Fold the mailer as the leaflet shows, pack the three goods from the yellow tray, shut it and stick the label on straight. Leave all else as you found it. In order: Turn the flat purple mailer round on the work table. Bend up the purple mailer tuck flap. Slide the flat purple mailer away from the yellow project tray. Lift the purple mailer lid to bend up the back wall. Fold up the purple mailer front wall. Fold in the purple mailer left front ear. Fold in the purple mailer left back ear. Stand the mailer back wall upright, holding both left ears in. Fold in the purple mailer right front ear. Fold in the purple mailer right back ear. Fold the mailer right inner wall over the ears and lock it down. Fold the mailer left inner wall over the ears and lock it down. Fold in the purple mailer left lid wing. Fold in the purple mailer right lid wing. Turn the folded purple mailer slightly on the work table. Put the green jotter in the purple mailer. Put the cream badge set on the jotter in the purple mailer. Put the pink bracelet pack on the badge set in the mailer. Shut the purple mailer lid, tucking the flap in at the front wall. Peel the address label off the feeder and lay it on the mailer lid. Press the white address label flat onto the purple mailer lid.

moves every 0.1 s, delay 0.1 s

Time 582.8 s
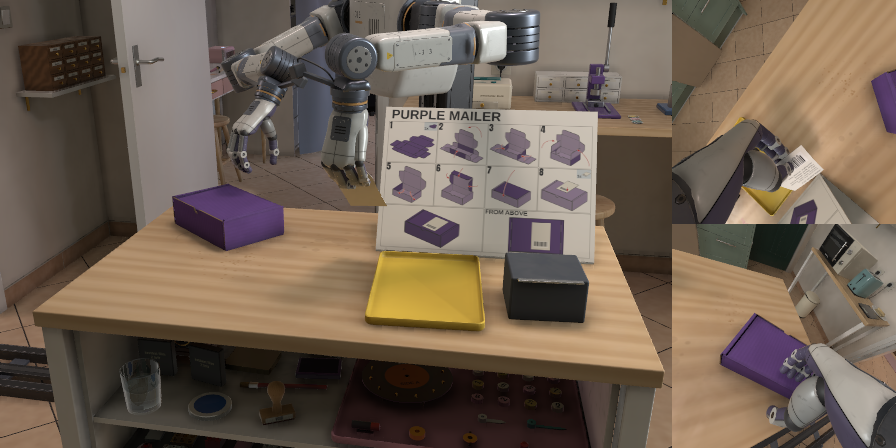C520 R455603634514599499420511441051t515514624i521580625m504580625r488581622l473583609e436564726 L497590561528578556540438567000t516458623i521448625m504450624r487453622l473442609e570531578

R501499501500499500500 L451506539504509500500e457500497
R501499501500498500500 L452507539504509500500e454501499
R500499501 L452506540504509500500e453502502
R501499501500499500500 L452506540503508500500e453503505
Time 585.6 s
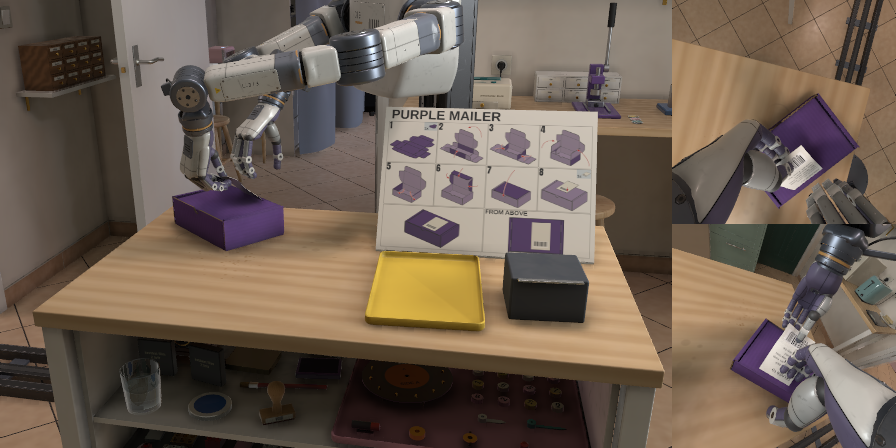C520 R458605626514599500423511437051t515514624i521580625m504580625r488581622l473583609e439561719 L436605609551563558558425531000t515458623i521448625m503450623r487453622l473442609e507542593

R497509488e500487492 L497513497t499472485m502515489
R494512491e501494495 L496511498
R493513493e502501497 L496509498
R495513497
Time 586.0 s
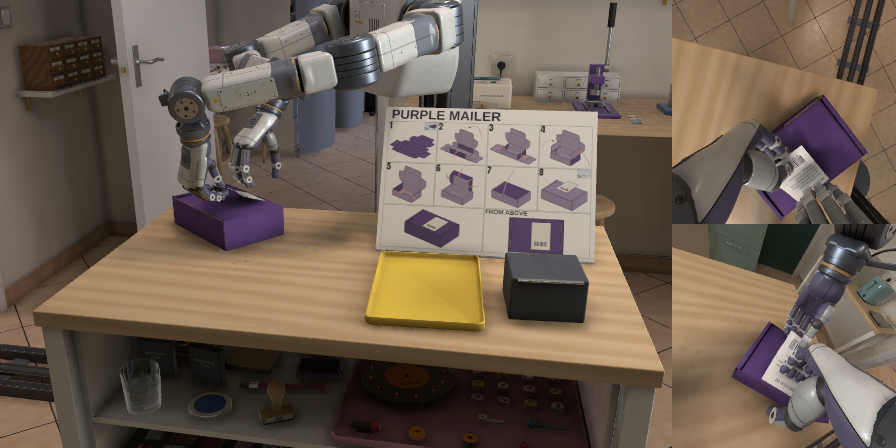C520 R456609622514599500423511437051t515514624i521580625m504580625r488581622l473583609e439558717 L434609608551563558558425530000t515458623i521449625m504450623r487453622l473442609e506543594

R498514499
R500513500
R500511500
R500509500
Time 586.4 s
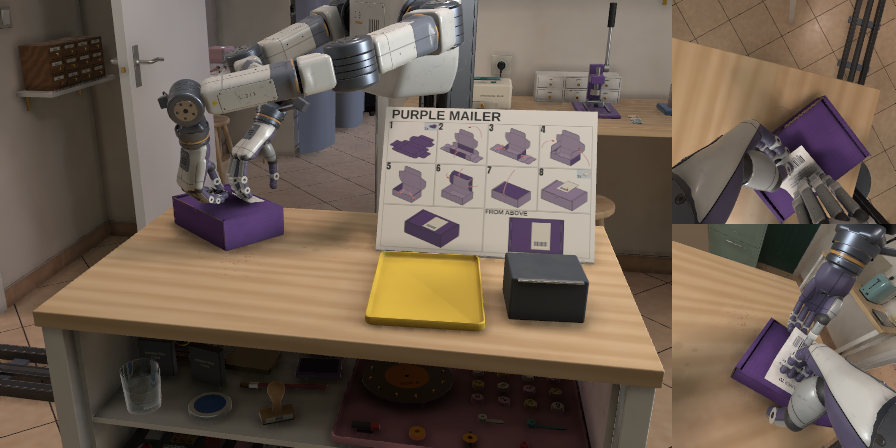C520 R455614621514599500423511437051t515514624i521580625m504580625r488581622l473583609e440560716 L434610608551563558558425531000t515458623i521449625m504450623r487453622l473442609e505544595

R500509500
R500509500
R501511501m500502502e504510501
R501511501i500501500m500503502
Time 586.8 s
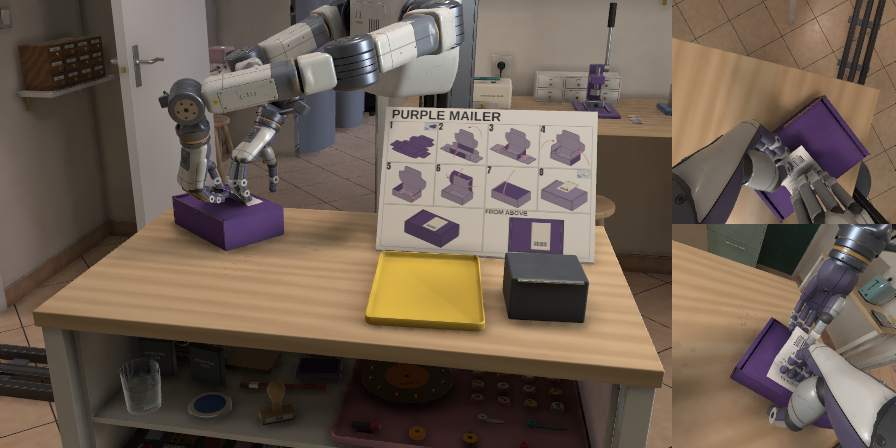C520 R455616621512599499423508437050t515514624i521579625m504578624r488580622l473583609e441562717 L435610608551564558559425531000t515458623i521448625m504450623r487453622l473442609e505544595

Rm500504503r500501500
Ri501502501
Rm500505503
Ri501503501
Rm500506503
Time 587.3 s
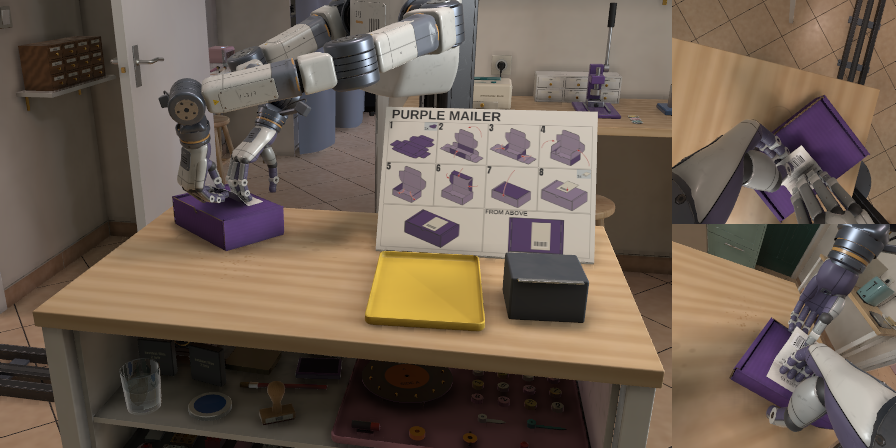C520 R455615621511599498423508437050t515514624i521579625m504578624r488581622l473583609e441563717 L435610608551564558559425531000t515458623i521449625m504450623r487453622l473442609e505544595

Rm500507504 L498502498
hold
Ri501504500m500507504 L498502498
Rm500508504
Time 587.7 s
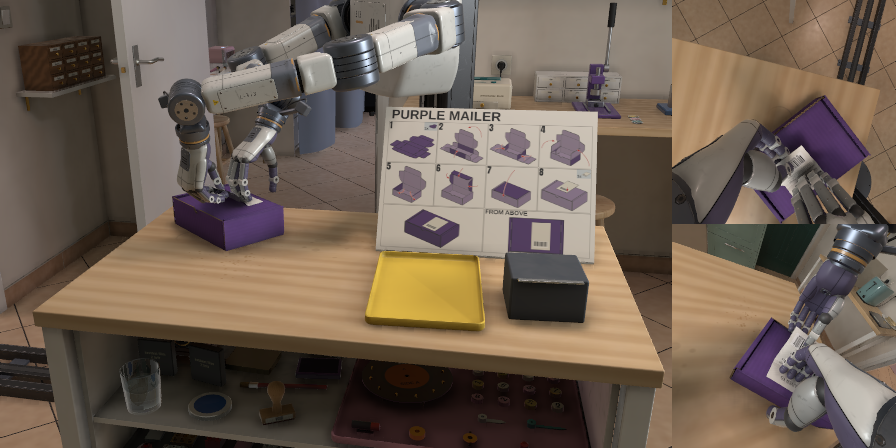C520 R455615621511599498423508437050t515514624i521580626m504578624r488581622l473583609e441563717 L434610608551564558559425531000t515458623i521449625m504450623r487453622l473442609e505544595

Rm500509504
hold
Ri499498500m500510504 Lt499485494i499510496m501508495
Rm500511504 Lt500499500i500501500m500501500
Lt500502500i500498500m500498500r500498500l500498500
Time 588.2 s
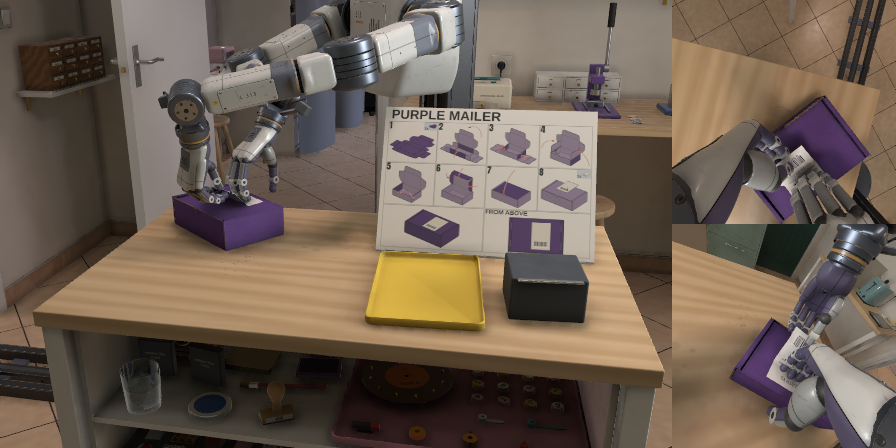C520 R455615621511599498423508437051t515514624i521582626m504578625r488581622l473583609e441563717 L434610608551564558559425531000t515459623i520448625m505450623r487453622l473442609e505544595

Ri500499500m500512504 Lt500504500i500496500m499496500r500495500l500497500
Lt499508500i500491500m499491500r499488500l500496500
Rm500513504 Lt499509501i500489500m499490501r500491500l500496500
Lt500505501i501490500m500493501r501492500l500497500
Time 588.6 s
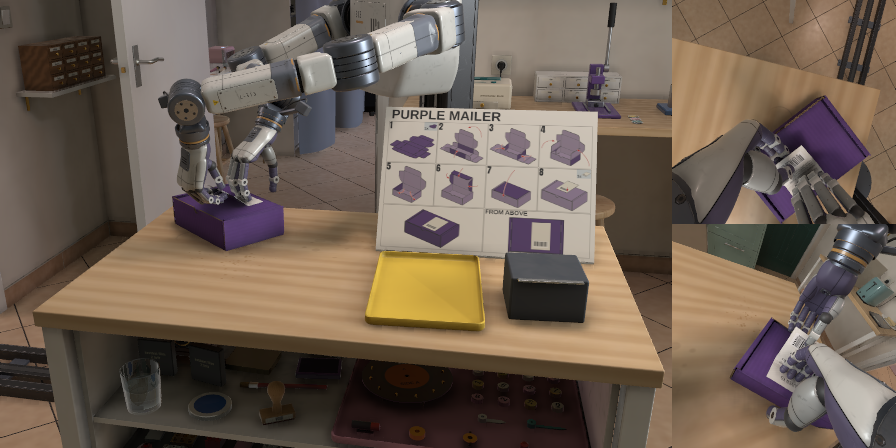C520 R455615621511599498423508437051t515514624i521581626m504578625r488581622l473583609e441563717 L434610608551564558559425531008t515465623i520442625m504443624r487445622l472439609e505544595

Rm501513504 Li501493500r501494500l500498500
Rm501514504 Lr500496500
hold
Rm501514504 Li501500500
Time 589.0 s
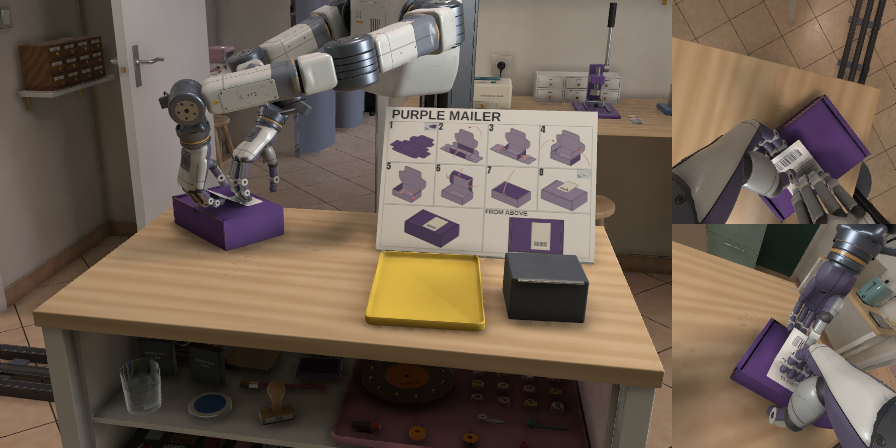C520 R455615621511599498423508437051t515514624i521581626m504579625r488581622l473583609e441563717 L435610608551564558558425531017t515468624i521435625m504438625r488438622l472436609e505544595

Rm501515504 Li500503500m500500501
Li500504500
L495501496499500503500
Rm500515503 L490501492495500507500
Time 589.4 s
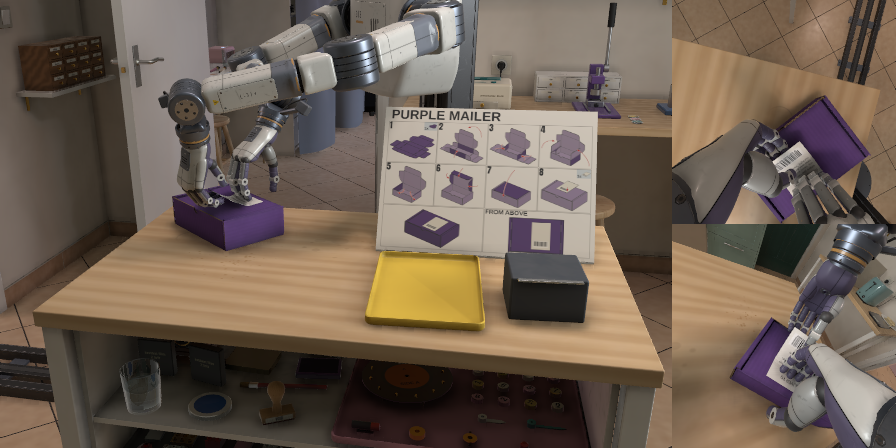C520 R455615621511599498423507437051t515514624i521581626m504579625r488581622l473583609e441563717 L434610608551564558559425531016t515468624i522436625m504438625r487437622l472436609e505544595

Rm500516503 L486499489492500510500i499502500
L485498488491500512500
Rm500510503 L487499489492500512500
Rm500509503 L488499490491500512500e510491491
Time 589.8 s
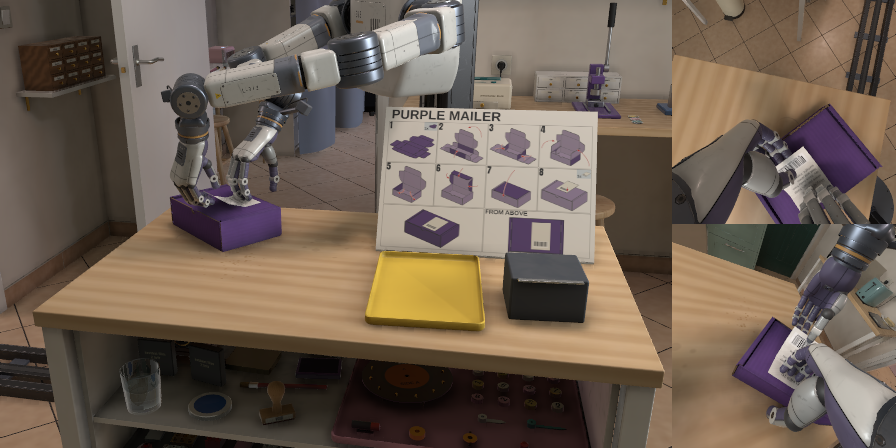C520 R455615621511599498423507437054t515514624i521581626m504585626r488581622l473583609e441563716 L430609604542575551568437538015t515468624i521438625m504438626r487437622l472436609e507543593

Rm500508503 L488499489491500512500i500499500
Rm500507503 L488500490491500512500
Rm500506503 L494492482493499509500
L503479466
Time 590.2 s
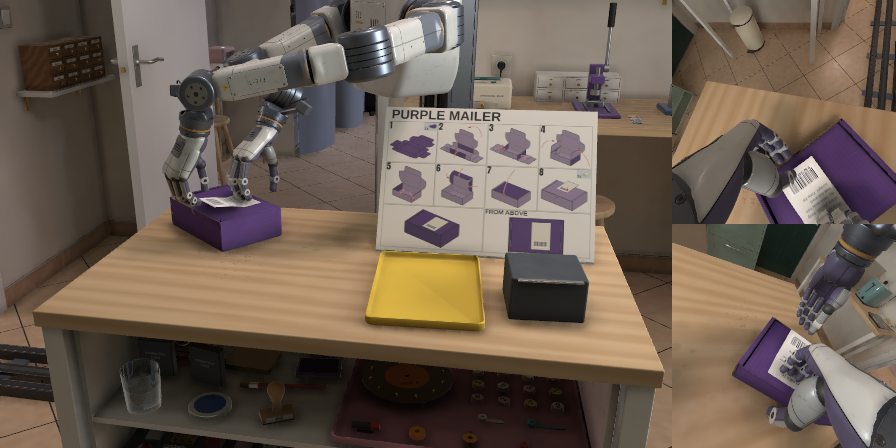C520 R455615621510599498423507437054t515514624i521581626m504584626r488581622l473583609e441563717 L424609599527589538578457546016t515468624i521438625m504438626r487437622l472436609e513539589

Rm500505503 L514472455499498500500
Rm500505503 L524473455499495498500e525484486
Rm500504503 L535479462498491497500e533483482
Rm500504503 L545484467497486496500
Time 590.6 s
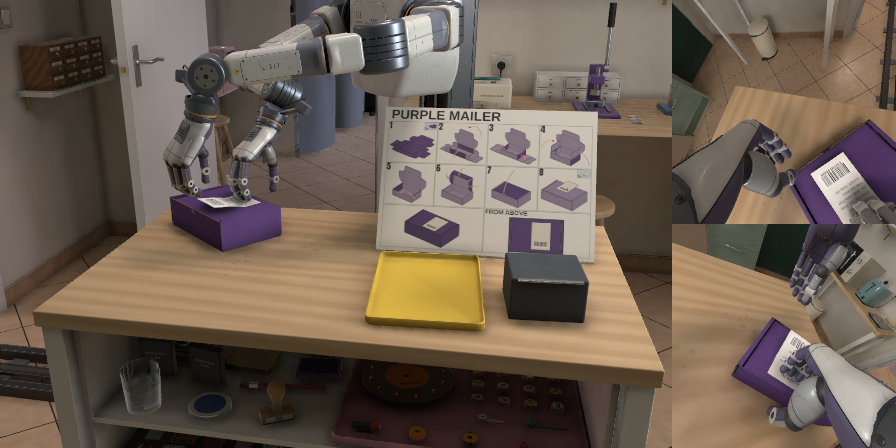C520 R455615621510599498423507437053t515514624i521581626m504583626r488581622l473583609e441563717 L431598584524590537576459550016t515468624i521438625m504438626r487437622l472436609e520535585

Rm500504503 L552488471497484494500
Rm500503503 L553488471496483494500
L553489471496483494500
Rm499502503 L552489472496483494500
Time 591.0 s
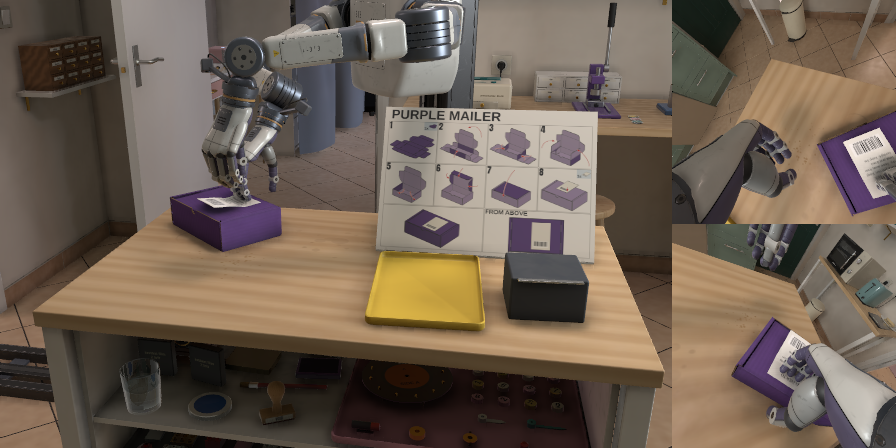C520 R455615621510599498423507437053t515514624i521581626m504583626r488581622l473583609e441563717 L452592572522590537560458567016t515468624i521438625m504438626r487437622l472436609e539530578

Rm499502502 L541492478497487495500e533494496
Rm499502502 L519497489499494497500e516494499
Rm500501502 Le502498500
hold
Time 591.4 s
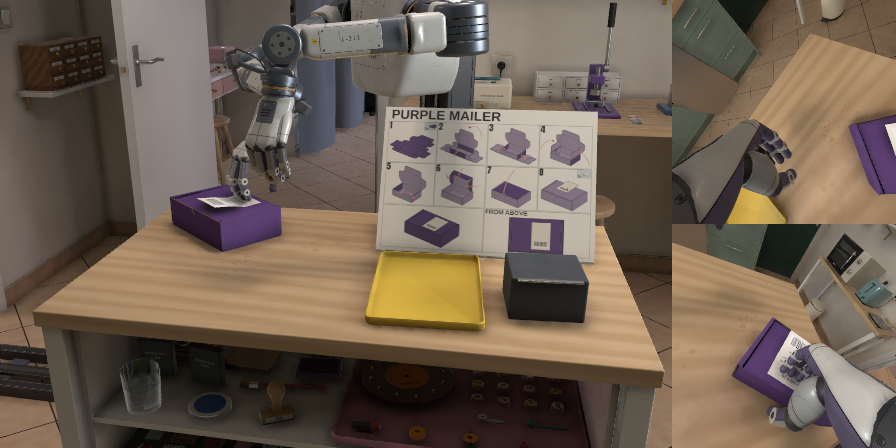C520 R455615621510599498423507437053t515514624i521581626m503583625r488581622l473583609e441563717 L470588565520591537544458579016t515468624i521438625m504438626r487437622l472436609e553527577

Rm500500502
R500507502 L499501498500500500500t500512500i500489500m500488500r500490500l500487501
R499497501 Lt500524500i500477500m500478500r500477500l498477501
R495490497m500500502 L499501499l499480500
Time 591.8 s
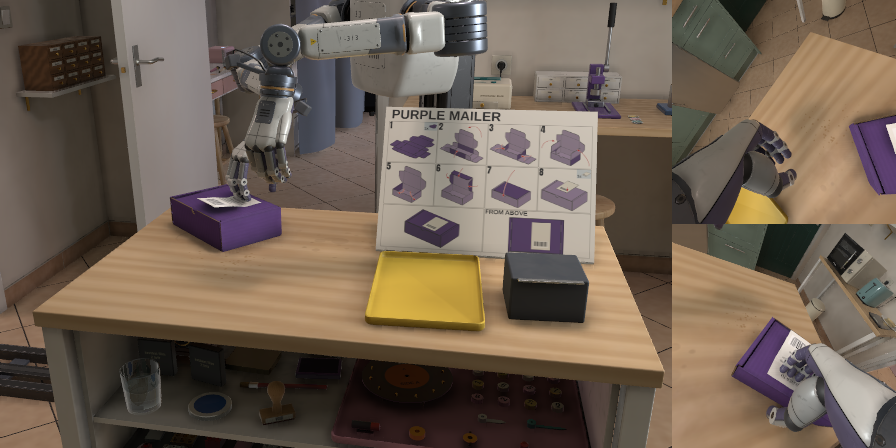C520 R455615621511599499423508437053t515514624i521581626m504582626r488581622l473583609e441562716 L469588564521590537544457579028t515474624i521432625m504432626r487432622l472428610e553528577

R489485493m500499501 Lm500488500l501490499
R486489490m500498499 Ll502496499
R486499489m500498498 Lm500498499l501498500
R490509491 Lr500499500
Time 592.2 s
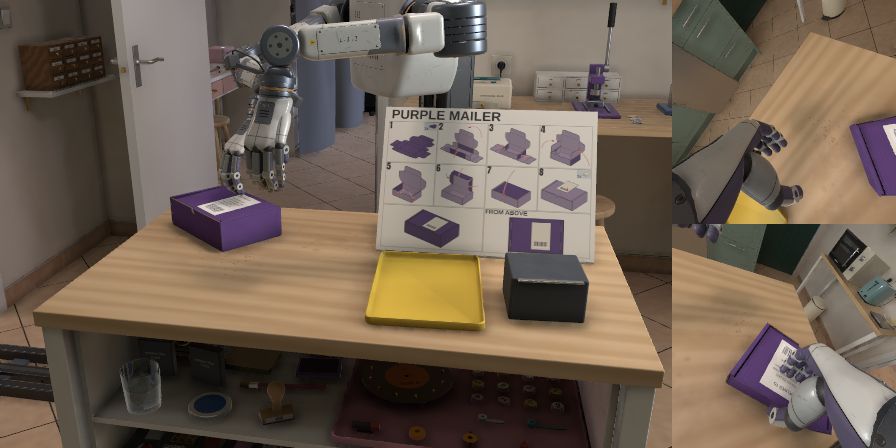C520 R451611618513599500423510437052t515514624i521581626m504582627r488581622l473583609e441560715 L469588564521590537544457579062t515492624i521415625m504416626r487415622l472413609e553528577

R495514495
R499515499
R500513500
R500510501
